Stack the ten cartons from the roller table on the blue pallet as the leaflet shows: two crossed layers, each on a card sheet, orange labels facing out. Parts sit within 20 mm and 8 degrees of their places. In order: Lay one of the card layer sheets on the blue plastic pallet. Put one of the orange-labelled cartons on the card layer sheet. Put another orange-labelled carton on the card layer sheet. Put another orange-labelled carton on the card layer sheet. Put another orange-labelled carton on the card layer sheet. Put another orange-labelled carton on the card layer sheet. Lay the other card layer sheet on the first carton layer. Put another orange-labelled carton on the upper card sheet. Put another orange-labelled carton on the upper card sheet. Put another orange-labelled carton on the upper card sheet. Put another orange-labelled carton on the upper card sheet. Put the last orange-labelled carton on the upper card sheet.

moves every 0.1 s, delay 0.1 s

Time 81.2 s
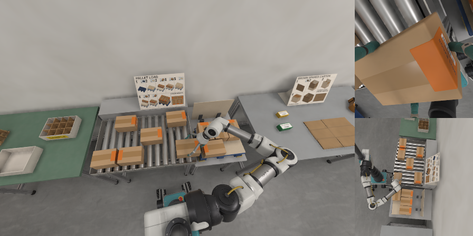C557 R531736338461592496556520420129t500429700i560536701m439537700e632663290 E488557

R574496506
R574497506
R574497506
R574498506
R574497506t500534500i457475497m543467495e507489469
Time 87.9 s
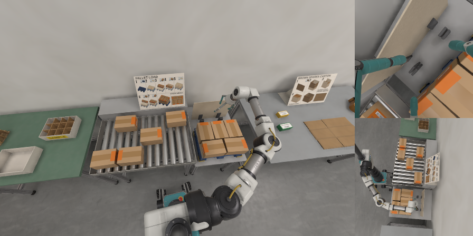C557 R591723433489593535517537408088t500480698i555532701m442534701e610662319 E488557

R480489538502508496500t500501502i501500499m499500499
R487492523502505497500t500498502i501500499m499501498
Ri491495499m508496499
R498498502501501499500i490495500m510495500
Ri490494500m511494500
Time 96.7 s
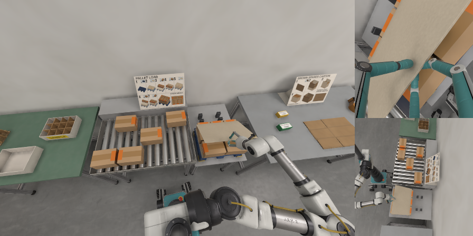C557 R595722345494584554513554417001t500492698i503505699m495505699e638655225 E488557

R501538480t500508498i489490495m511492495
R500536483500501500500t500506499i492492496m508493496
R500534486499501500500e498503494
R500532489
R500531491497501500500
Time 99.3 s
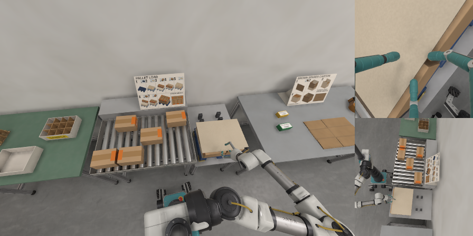C557 R595750338494584554509555417055t500466700i529517700m470517700e638658225 E488557

R499499496t500492500i507504500m493504500
R499497493t500487500i511506500m489507500
R499494491t500486500i513507500m488507500
R499490492m492505500
R499487493
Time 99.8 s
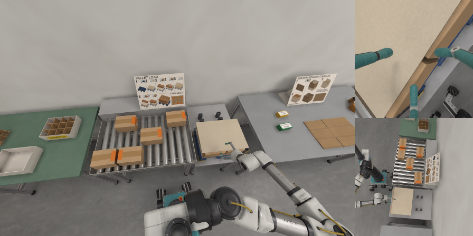C557 R595748336494584554509555417087t500449700i544525700m457525700e638657222 E488557

R499486494
R499490495
hold
hold
hold
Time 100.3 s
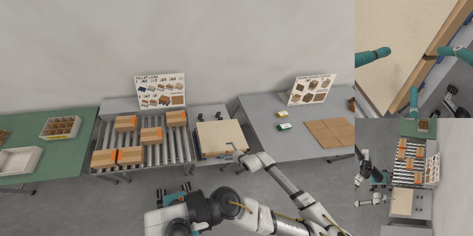C557 R596745334494584554509555417090t500449700i545526700m456526700e637655219 E488557

hold
hold
R499500501
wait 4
R492495503500497499500t500494500i505503500m495503500
R485491507499493498500t500489500i510506500m490506500
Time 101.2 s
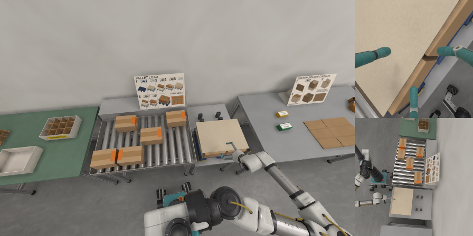C557 R595745335493584554510555417093t500447700i546526700m455526700e637655220 E488557

R472490513499487497500t500485500i513508500m486508500
R461491518498482497500t500484500i514508500m485508500e510501540
R448493523498477496500t500484499i514508499m486508499e511504556
R439492526498473495500t500484499i514508499m486508499e510505567
R433491524498470494500t500489500m490506500
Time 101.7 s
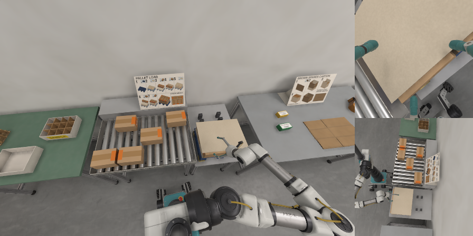C557 R577741343483586549536551422146t500420699i569540700m431539699e641656239 E488557

R430491521499469494500i505503500m495503500
R428491515499469494500
R427491510500469494500
R427491505501470494500
R426491502501470494500
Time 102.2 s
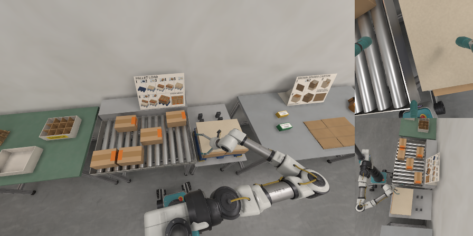C557 R545738348472588537572545448158t500415700i574543699m426542699e638657274 E488557

R426491498502470494500
R426491496502471495500e469499569
R427492493503471495500e464497566
R427491492503471495500e457496565
R427492490504471496500e453496560
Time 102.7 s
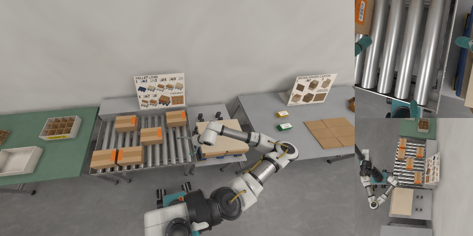C557 R512735346465590525591539487158t500415700i574543699m426542699e622657307 E488557

R427492489504472496500
R427492488504472497500
R427492487504472497500
R427492487505472498500e438495542
R428492486505472498500
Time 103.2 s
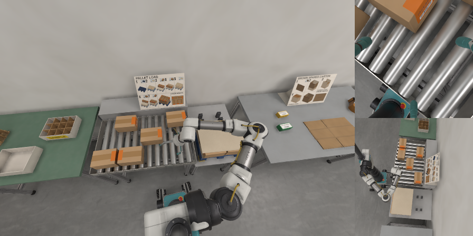C557 R480732340462591514590533530158t500415700i574543699m426542699e595655331 E488557

R428492485506472498500
R428492484506472499500
R428492484506473500500
R428493483505473500500
R428493483505473501500e436501512
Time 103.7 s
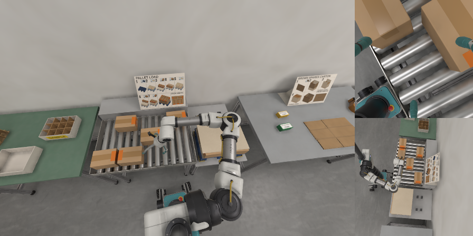C557 R449729333460591505569527567158t500415700i574543699m426542699e565654343 E488557

R430493483506474501500
R436493484506476502500
R445493486505479502500
R458495489503484501500
R471497492502489501500
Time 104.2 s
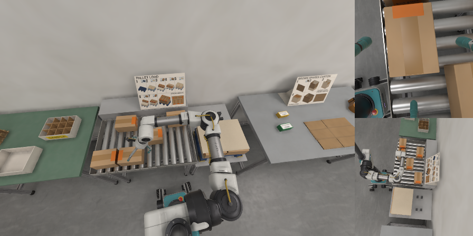C557 R423726326459591497541522589158t500415700i574543699m426542699e540654344 E488557

R484498495
R493498497501498501500
hold
hold
R500499499
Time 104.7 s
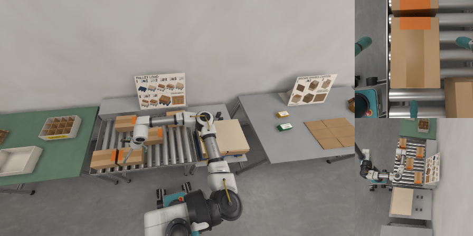C557 R419726324458591496536521591158t500415700i574543699m426542699e536655344 E488557

hold
hold
hold
R500500498
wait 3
R499510500
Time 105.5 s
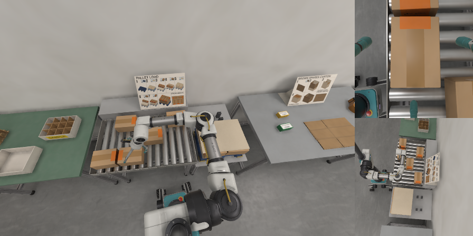C557 R419726324458591496537521591158t500415700i574543699m426542699e537655344 E488557

R499521501
R499534501
R499540501
R500541499
R499537499t500502500i498498500m503499500
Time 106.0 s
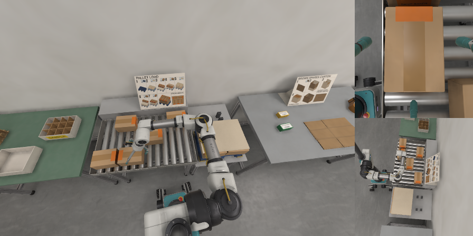C557 R419740325458591496537521591158t500415700i574543699m426542699e536663344 E488557

R500530499t500504500i496497500m505498500
R499522499t500504500i496498500m504497500
R500513499t500504500i496498500m503498500
Rt500503500i495497501m505497501
Rt500511501i485491502m515491502
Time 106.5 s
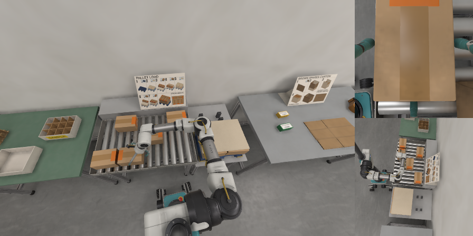C557 R419749325458591496536521591143t500421700i567539700m433539700e536668343 E488557

R499499499t500503500i498499500m502499500
Rt500501499i502501499m502499499
Rt500497499m503498498
Rt500498500m509495500
Rt500503500i498498500m501499500
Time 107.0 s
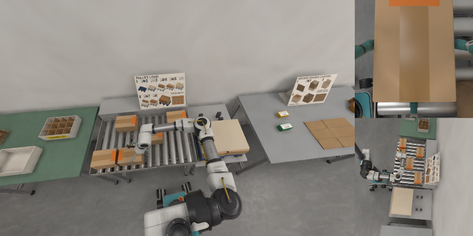C557 R419749325458591496537521591133t500423699i567539699m444532699e536668343 E488557

Rt500519501i479488502m516491501
Rt500532500i461478500m533481497
Rt500540499i450470496m545474493
R499498499
R499489499
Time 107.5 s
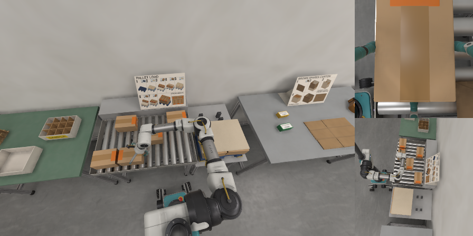C557 R419749325458591496537521591123t500430699i562538700m447531700e535668343 E488557

R499479499i453469496
R499471499m544475493
R500471498
R500479498
R500488499
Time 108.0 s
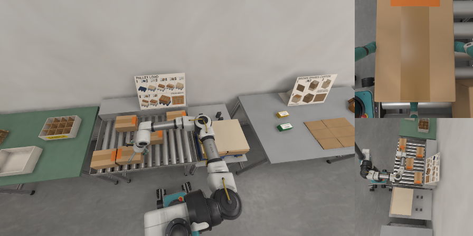C557 R419740325458591496537521591123t500430699i562538700m447531700e536663344 E488557

Ri454467496m544475493
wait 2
R499498499500500501500
R500496499
R505488500500502501500e508490501
R512477502500506501500e512483501
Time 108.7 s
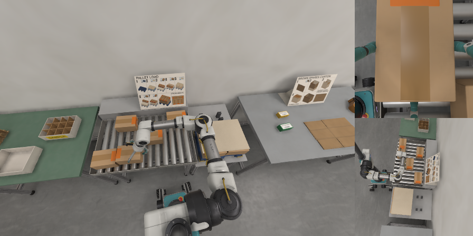C557 R419739325458591496537521591123t500430699i562538700m447531700e537663344 E488557

R523463506500511501500
R534456509500516500500
R548460514500522500500
R558470517500528500500
R566484520500532500500
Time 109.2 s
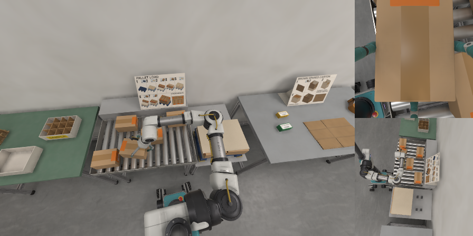C557 R436724332458591508560521577123t500430699i562537700m448531700e553650344 E488557

R569492521500534500500
R570497522500534500500i454467496m544476493e555488487
R570498522500534500500e553490484
R569497522500534500500e551492482
R569497522500534500500
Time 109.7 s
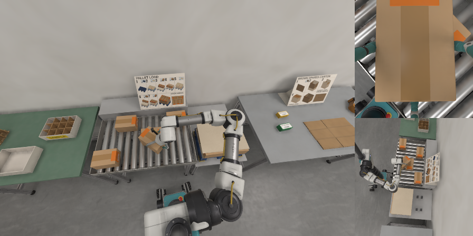C557 R467723344467590527590522537123t500430699i563537700m448532700e577645339 E488557

R569498522500534499500
R568497523500534499500
R568497522500535499500e543498477
R568498523500535500500e541498476
R568498524500534500500
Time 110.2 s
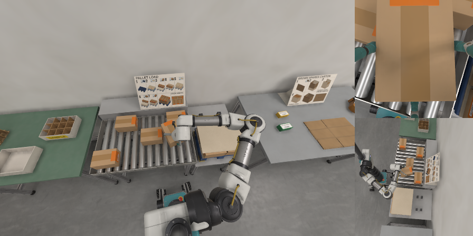C557 R499722355485591539596522485123t500430699i563537700m448532700e597644329 E488557

R568498524500534499500
R568496524501534499500
R567497524501534499500e530503476
R567500524501534499500e527503477
R567503525500534499500m543474493e524505478
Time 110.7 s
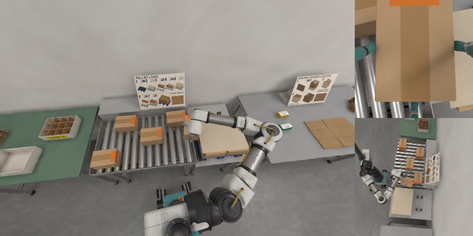C557 R531722367507591541576522439123t500430699i563537700m448532700e611646318 E488557

R568506525500534499500e521506481
R568506526500534499500
R568506526501534499500
R568507525501534499500
R568508525501534499500
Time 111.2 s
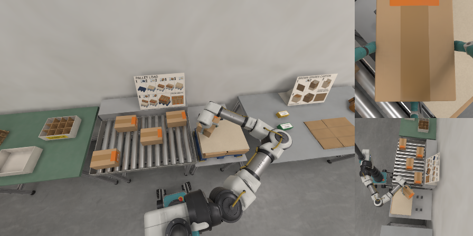C557 R563726379527591530535520408122t500430699i563537700m448531700e619648311 E488557

R568507526501534499500
R568507527501534499500e502503498
R568507527501533499500
R563506525501531499500
R555507521501527499500
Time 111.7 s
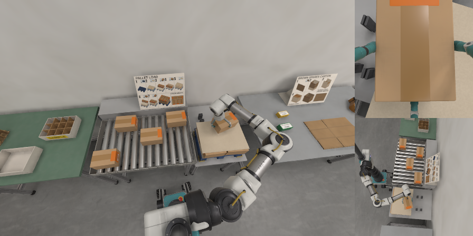C557 R594731390538592513484520403122t500430699i563537700m448531700e619651310 E488557

R541512515501520499500
R527517510501514498500
R514519504
R505517501t500528501i466475499m533481497
Rt500509501i488492501m511494500
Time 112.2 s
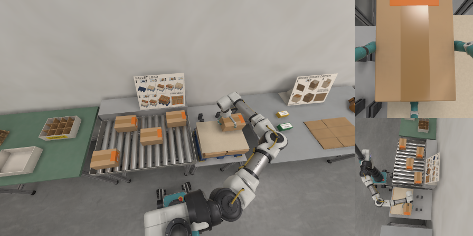C557 R606739394541591504465520409123t500430699i563537700m448531700e617654312 E488557

R498502499t500499500i501500500m499500500
Rt500499500i501500500m499500500
Rt500499500i501500500m499500500
Rt500499500m499501500
Rt500496500i503501501m494503500
Rt500490500i510505500m484508500
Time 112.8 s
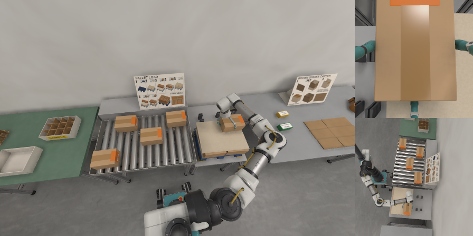C557 R606740395541591505465521409130t500426699i566540699m445533700e616654313 E488557

Rt500491500i511505500m485508500
Rt500496500i505502499
Ri499499500
Ri496498500
Ri496498500
Ri497498500
hold
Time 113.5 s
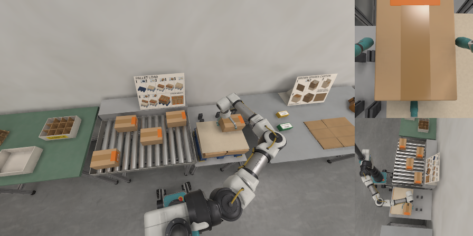C557 R606740395541591505465521409152t500417699i571541700m429541700e617654313 E488557

hold
hold
hold
R499498498
hold
R499497498
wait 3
R496487499500499500500t500497500i502501500m497501499
R491476498500496500500
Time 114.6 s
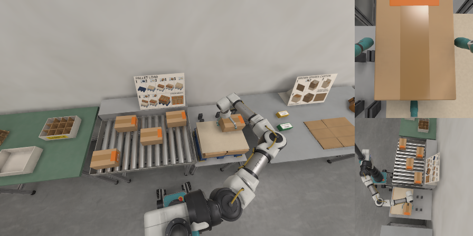C557 R606739394541591505465521408153t500416699i572541700m429542700e617654313 E488557

R478470497500490500500i502501500
R465472496500483499500e501489498
R449481495500474499500e499491501
R437488495500468499500
R430495494500464500500
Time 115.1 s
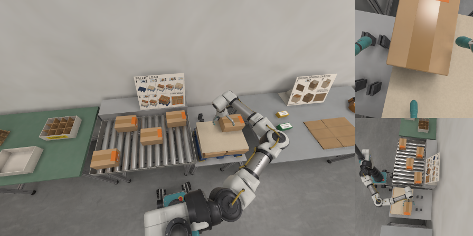C557 R589729394539591517494521402157t500414699i574542700m427542699e617650313 E488557

R427495495500462500500
R426495494500461500500
R426496494500461500500e490497510
R426496495500462500500e488496512
R427496496500462501500e488496512
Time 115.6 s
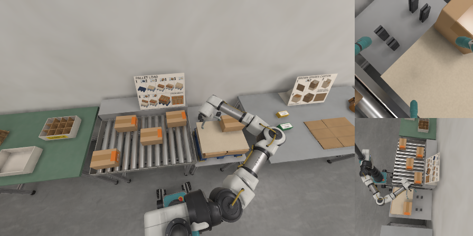C557 R556728394523590536549521416157t500414699i574542700m427542699e612649318 E488557

R427497495500461501500
R428496496501461500500
R428495496501461500500
R428496497501462500500
R428496498500461501500e479502516
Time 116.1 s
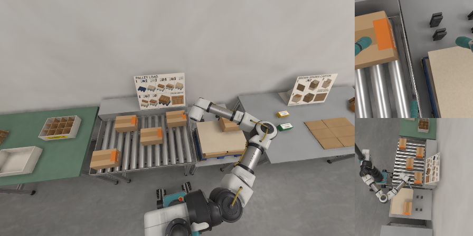C557 R523726392499590544588521458157t500414699i574542700m427542699e603647325 E488557

R428496498500461501500e475501517
R428496498500461501500
R428496498500461501500
R427496499500461502500
R427496500501461502500
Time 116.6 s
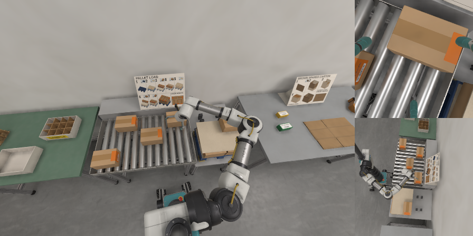C557 R489726392475590535597521515157t500414699i574542700m427542699e590650334 E488557

R427496500501461502500
R427496500501461501500
R426496500501461501500
R426496500501462501500
R427496500501462501500
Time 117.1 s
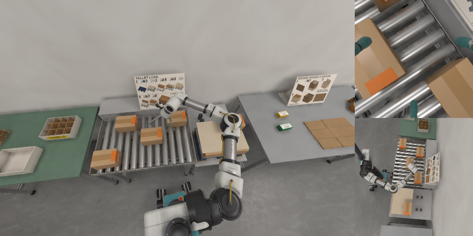C557 R456724391459590514571522567157t500414699i574542700m427542699e566657342 E488557

R429497500501464501500
R437496500501468502500
R447497500501473501500
R462497500501480501500
R473498499501486501500
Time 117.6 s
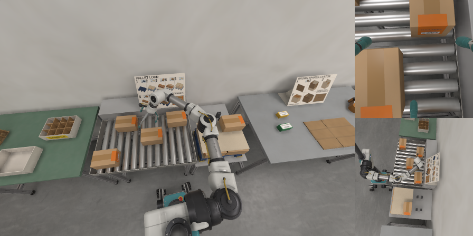C557 R430723390456589493533523592157t500414699i574542700m427542699e536662344 E488557

R486499498
R494498498501497500500
hold
hold
hold
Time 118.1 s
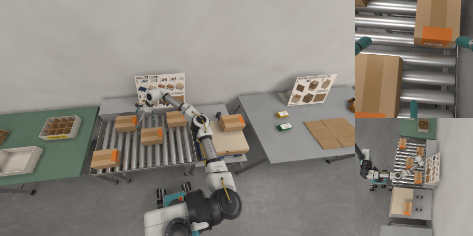C557 R427723390456589491527523594157t500414699i574542700m427542699e531662343 E488557

hold
B502507498
B504520494
R497500499500500500500 B507535490
B510548487
B512556484
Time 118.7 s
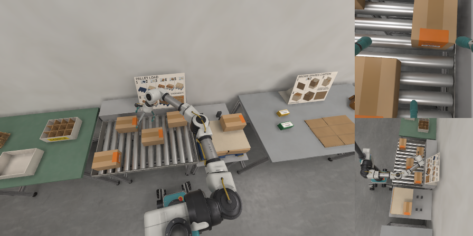C557 R423723389455589491526523594157t500414699i574542700m427542699e522662342 E488557

B513559483
R499499499 B513558483
B512553484
B510544487
B508533490
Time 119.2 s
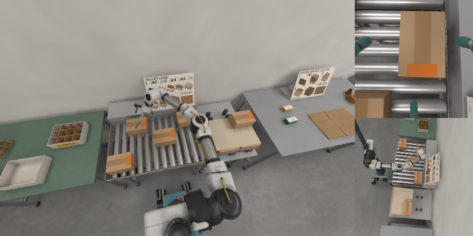C557 R427723390456589491527522594157t500414699i574542700m427542699e531662343 E488557

B505520494
hold
hold
hold
hold
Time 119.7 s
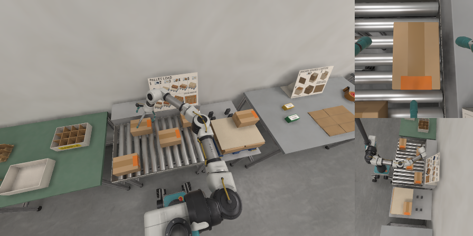C557 R429723390456589491527523594157t500414699i574542700m427542699e535662344 E488557

hold
hold
hold
hold
hold
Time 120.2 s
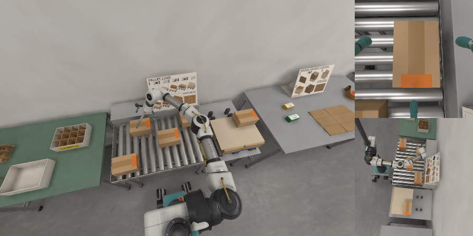C557 R427723390456589491526523594157t500414699i574542700m427542699e531662343 E488557

hold
R499511501
R499524503
R499539503
R499545502
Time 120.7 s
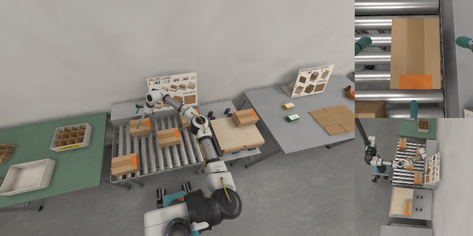C557 R427730391456589491526523594157t500414699i574542700m427542699e530666342 E488557

R500547500
R500543499t500504500i498499500m503498500
R500535499t500506500i496498500m505497500
R499526498t500506500i496498500m505497500
R499515498t500502500i499499500
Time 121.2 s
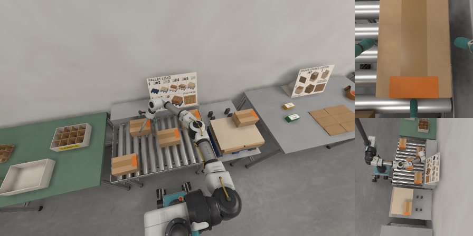C557 R427748391456589491526523594147t500421699i570540700m431540699e528675340 E488557

Rt500507501i493496501m508495501
Rt500501500i498499500m500500501
Rt500502500m502499500
Rt500499500i496498500m505497500
Ri491495500m509495500
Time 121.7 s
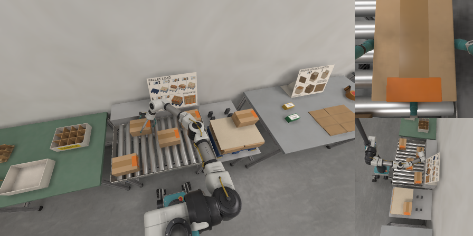C557 R427750391456589491527523594137t500424699i566538700m437536700e527676340 E488557

Ri490494500m510495500
Ri500499500m501500500
Rt500515501i485490501m514492500
Rt500530501i466479500m532482498
Rt500540499i451470496m545474493
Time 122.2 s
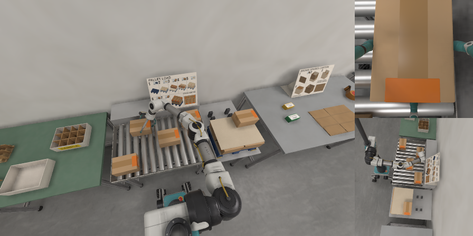C557 R427750391456589491527523594126t500426700i561537699m446532700e527676340 E488557

R500497499
R500488499
R500479499i454469496m543474494
R499470499t500535500i455467495m544474493
R499470498
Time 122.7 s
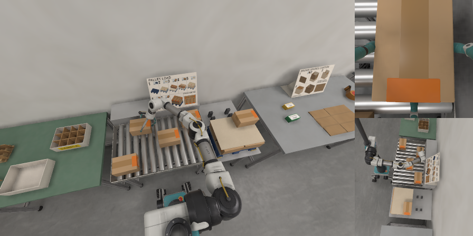C557 R427745391456589491527522594123t500429699i559538700m446532700e528673341 E488557

R500478498
hold
R500494499
hold
R499497498500500501500
R501496498500501501500i456466495m544475493
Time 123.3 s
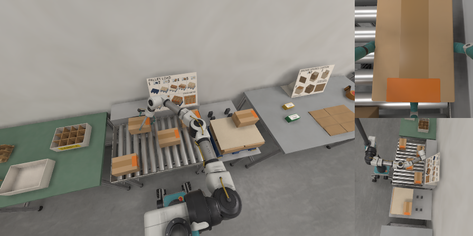C557 R427740391456589491527522594123t500429699i560538700m447532700e529671341 E488557

R508491498500504501500
R516482498500509501500
R528470498500515501500
R539461497500521501500
R552459497500528500500
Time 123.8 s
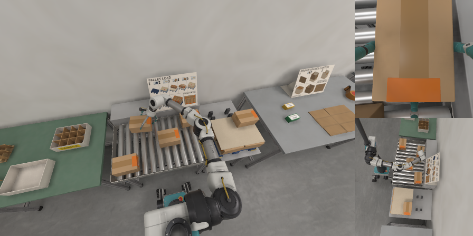C557 R433734391455589497538522590123t500429699i560537700m447532700e544666343 E488557

R562463496499533500500
R569475496499537501500
R572486496499539501500
R572494496499540501500e563480483
R571496497499540500500e555479481
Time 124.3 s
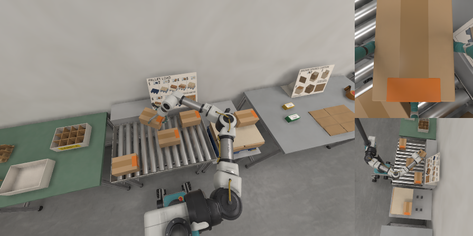C557 R462723392459589521579523557123t500429699i560537700m447532700e576655340 E488557

R571498497499540500500
R571498497499540500500
R571498497499541500500
R571497498499541500500
R570497499500541499500
